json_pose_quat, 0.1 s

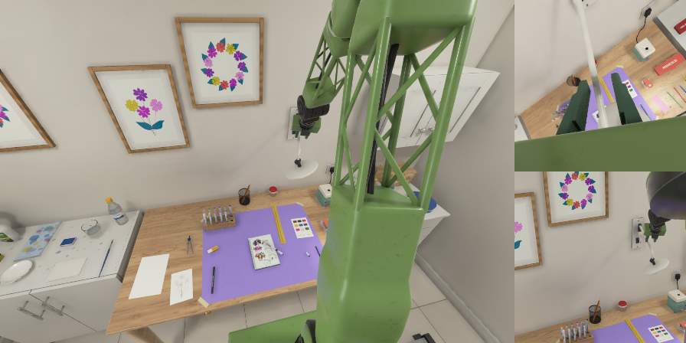R 782 -192 1368, 57 -17 -80, -35 -93 -5, 35. Camera 25 177 1790, 77 -16 -61, -20 -98 0
{"arm": {"position": [0.782, -0.192, 1.368], "rotation": [0.034, 0.933, -0.178, 0.312], "gripper": 0.035}}

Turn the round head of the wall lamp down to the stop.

{"arm": {"position": [0.732, -0.192, 1.381], "rotation": [0.034, 0.931, -0.177, 0.316], "gripper": 0.000}}
